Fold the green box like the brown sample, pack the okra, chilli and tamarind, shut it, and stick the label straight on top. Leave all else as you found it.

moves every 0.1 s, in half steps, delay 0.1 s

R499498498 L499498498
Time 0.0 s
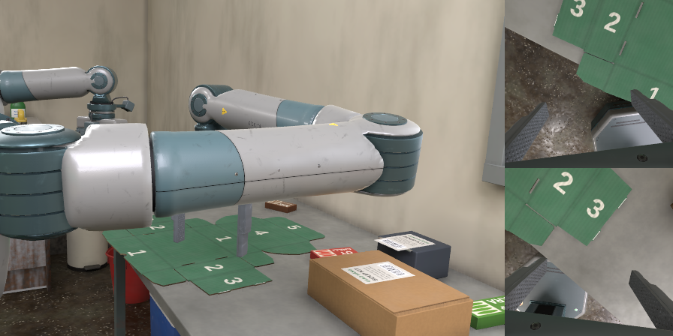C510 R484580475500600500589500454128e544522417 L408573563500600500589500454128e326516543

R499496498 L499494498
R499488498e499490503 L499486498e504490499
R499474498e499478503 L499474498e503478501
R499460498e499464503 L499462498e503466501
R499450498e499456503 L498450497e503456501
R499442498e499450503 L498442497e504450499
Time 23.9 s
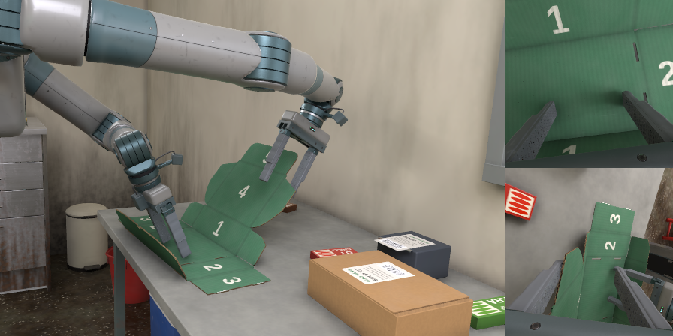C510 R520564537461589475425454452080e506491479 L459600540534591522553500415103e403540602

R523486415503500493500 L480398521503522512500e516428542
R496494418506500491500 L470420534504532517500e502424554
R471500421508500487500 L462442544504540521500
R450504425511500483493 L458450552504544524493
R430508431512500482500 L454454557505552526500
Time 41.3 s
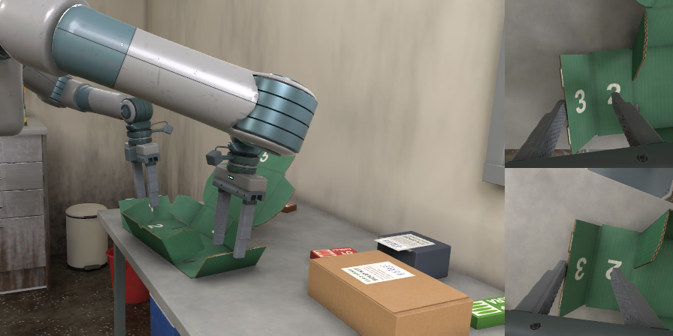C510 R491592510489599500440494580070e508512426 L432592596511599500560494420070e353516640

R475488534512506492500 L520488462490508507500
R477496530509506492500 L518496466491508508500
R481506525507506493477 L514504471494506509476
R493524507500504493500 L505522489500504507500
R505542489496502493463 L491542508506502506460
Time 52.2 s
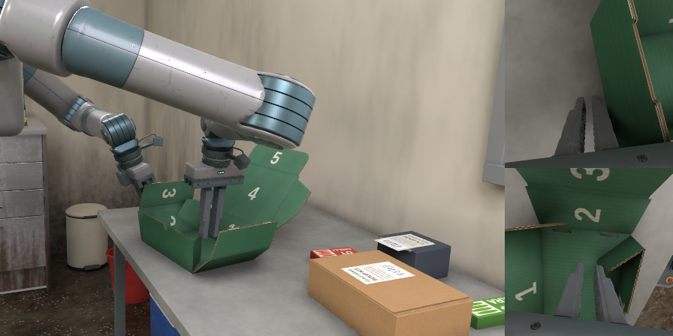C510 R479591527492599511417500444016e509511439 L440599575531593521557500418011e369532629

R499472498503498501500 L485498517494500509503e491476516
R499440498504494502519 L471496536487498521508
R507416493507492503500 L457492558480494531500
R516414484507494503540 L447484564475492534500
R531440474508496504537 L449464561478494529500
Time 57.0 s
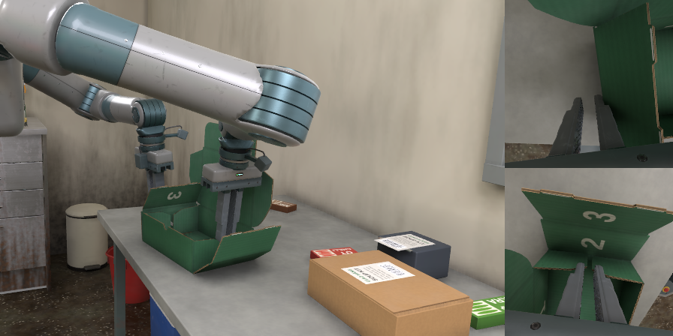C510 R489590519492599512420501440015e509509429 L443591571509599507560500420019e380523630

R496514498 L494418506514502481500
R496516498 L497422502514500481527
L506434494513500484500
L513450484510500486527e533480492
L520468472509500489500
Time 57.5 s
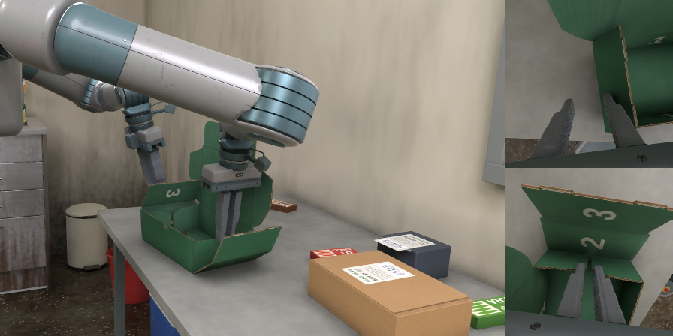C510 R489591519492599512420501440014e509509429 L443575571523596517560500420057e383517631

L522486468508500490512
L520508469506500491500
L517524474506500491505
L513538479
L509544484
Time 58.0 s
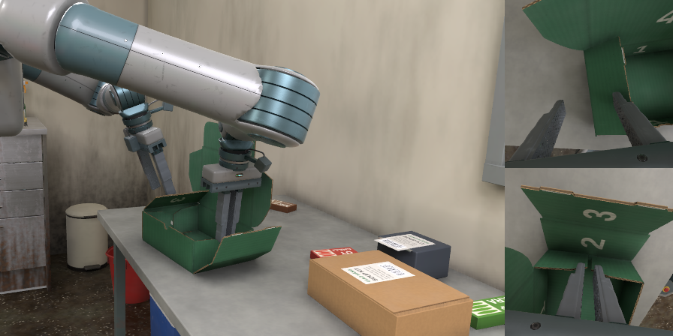C510 R489591519492599512420501440014e509509429 L448577565530593523560500420074e390521625

L506534491
L501516497
hold
hold
hold
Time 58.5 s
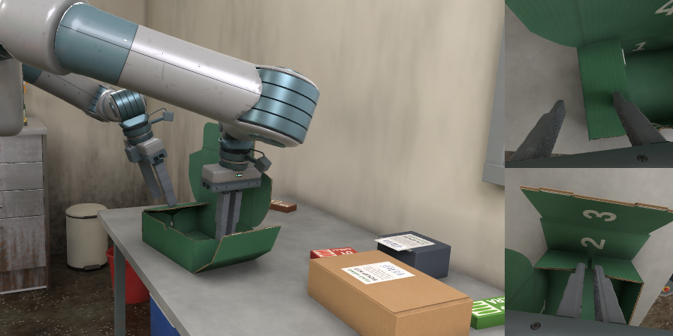C510 R489591519492599512420501440014e509509429 L448581564530593522560500420074e390524624

L499522498500500500496
L499542498500500500480
L501556497e492524491
L504554495500500500484
L503550493
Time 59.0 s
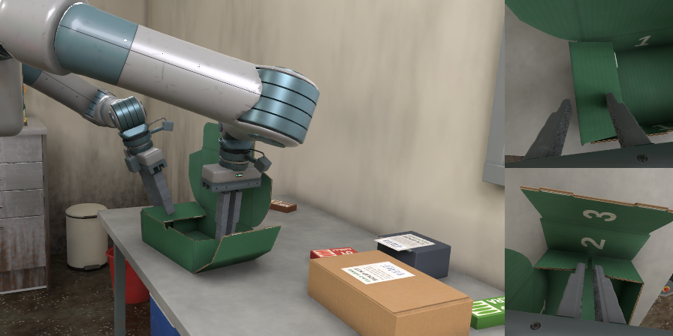C510 R489591519492599512420501440015e509509429 L449589563531593522560499420039e389527623

L501550497501500502485
L496544505
L494534506501500502490
L492528510501500502486
L494522506
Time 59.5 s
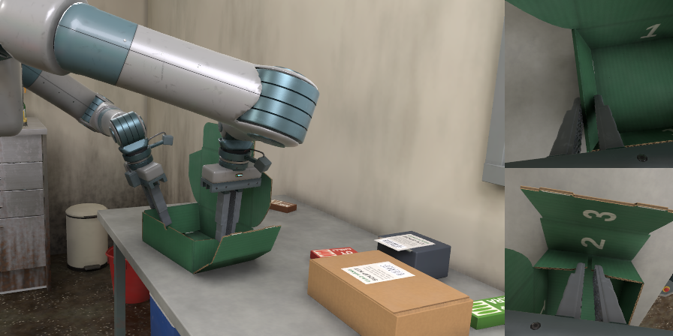C510 R489591519492599512420501440014e509509429 L448597564530592523560500420014e386531622

L497518502498500501500
hold
L497508502498500501497
hold
hold
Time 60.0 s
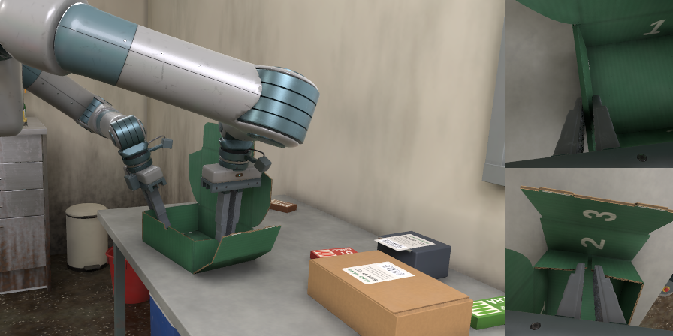C510 R489591519492599512420501440015e509509429 L448599564530593522560499420012e385532622

hold
L498502501
hold
hold
hold
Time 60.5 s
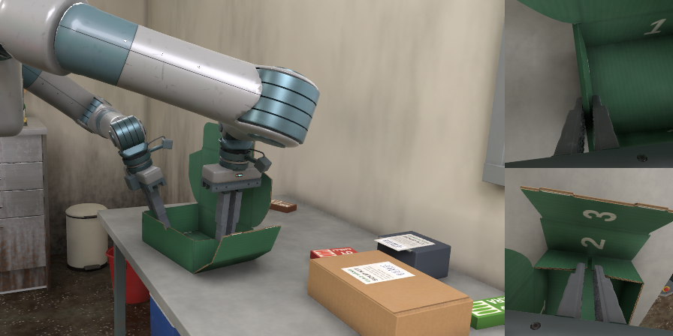C510 R489591519492599512420501440015e509509429 L448599564530593522560499420011e385532622

R498512494 L498502501501500502497
R498502494 L498502501501500502497
R498484497 L498500501500500500497
R493456504
R488432522501500502494
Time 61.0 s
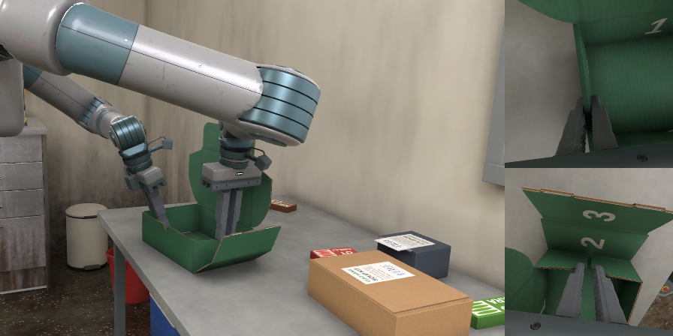C510 R489588519492599511420500440017e510508429 L448599565530593522560500420009e384532622

R472432562
R456450604502500503496e507486604
R444470632505500504500e499498631
R440480641506502506497
R437486639508502504500
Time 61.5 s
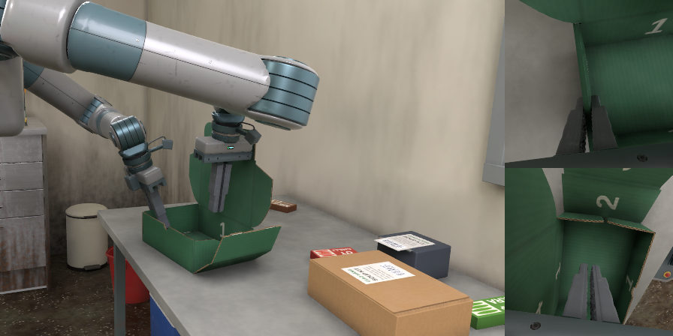C510 R480577542489598514420500440000e510505451 L448599565530593522560500420009e385532622

R434490635508500504500 L499500498
R425502629508500504500
R420516618509500506500
R435536589508500504500
R456548556507500503500
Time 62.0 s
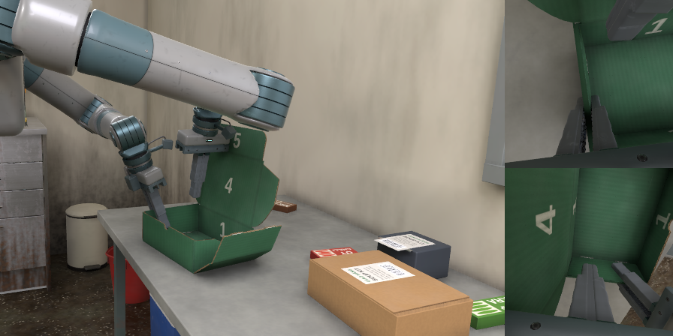C510 R464579570485597519420499440000e502510477 L448599565530593522560500420009e385532622

R479546526
R491534508
R498518501
hold
hold
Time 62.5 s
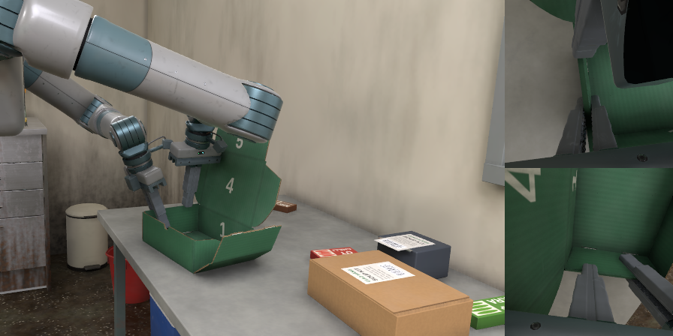C510 R461586574485597521420500440000e500515480 L448599565530593522560500420009e385532622

R499510496
R499516496
R499524496
R499530496
R499538496
R499544496
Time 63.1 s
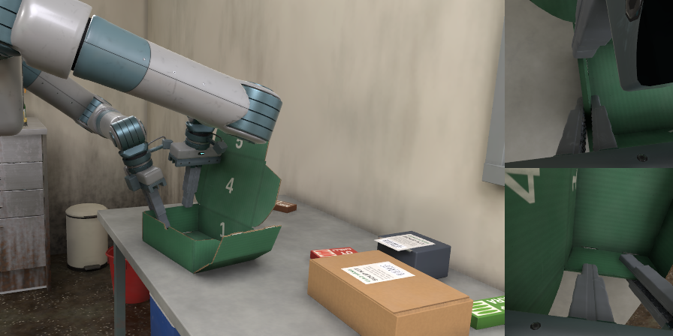C510 R461586574484596522420500440000e500516479 L448599565530593523560500420009e385532622

hold
hold
hold
hold
hold
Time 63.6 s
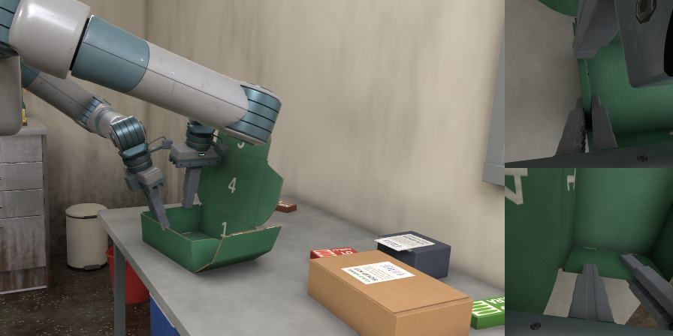C510 R461587574483596522420500440000e500516479 L448599565530593523560500420009e384532622

hold
hold
R498546497
R498552497
hold
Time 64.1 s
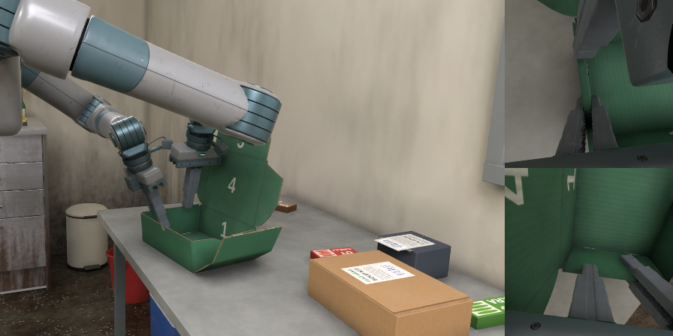C510 R461587574483596522420500440000e499516479 L448599565530593523560500420009e384532622

hold
R498516497 L499500496500500500497
R499484496
R506450487494496494500
R515422468496488491508
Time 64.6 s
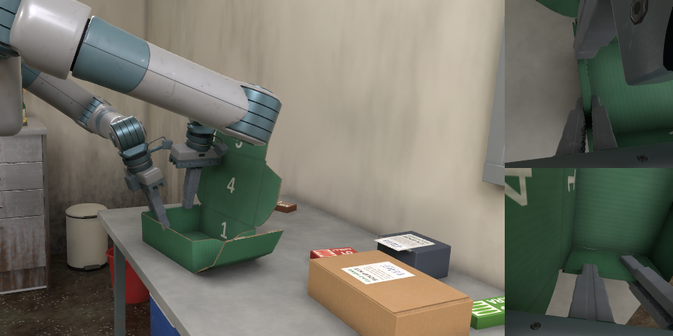C510 R461586574484596521420499440000e500514479 L448599565530593523561500420009e385532622

R536422428492468484500
R558442389486452478504
R575460368482440476500
R580468360480436477504e537432422
R576474358482426481500
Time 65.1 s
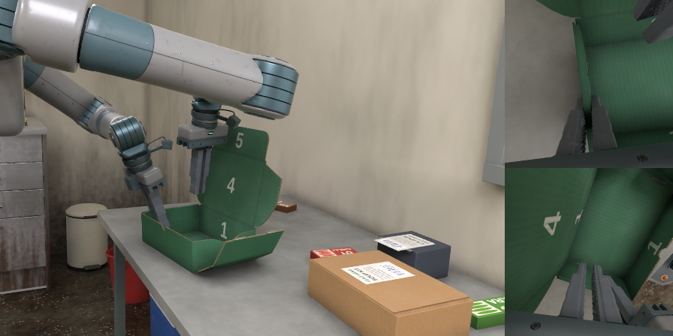C510 R473572554494599509443504418014e509499467 L448599565530593523561500420009e385532622

R572480353487418484500
R567486349492408488500
R566488347497402492505
R563490347498398494500
R560490352498400494500
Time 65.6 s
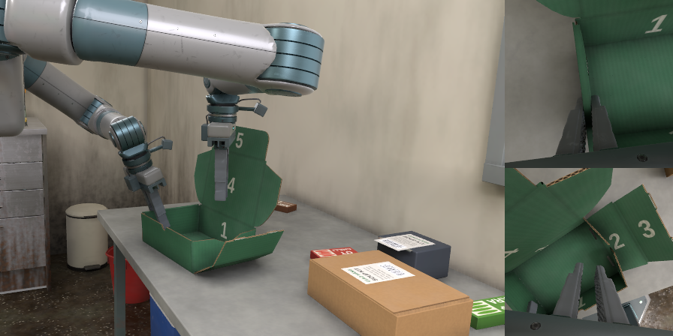C510 R489568521502600502509502400019e513490435 L448599565530593523561500420009e385532622

R550492373498414494500e484474361
R538492402498434494500e482478394
R521496445498460497500e489486440
R508498476
hold
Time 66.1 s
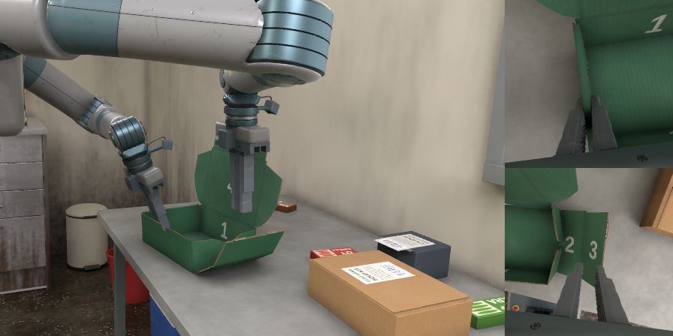C510 R499567497504600504559501420019e510486412 L448599564530593523561500420009e385532622

R498498501
hold
hold
hold
R497498502
hold
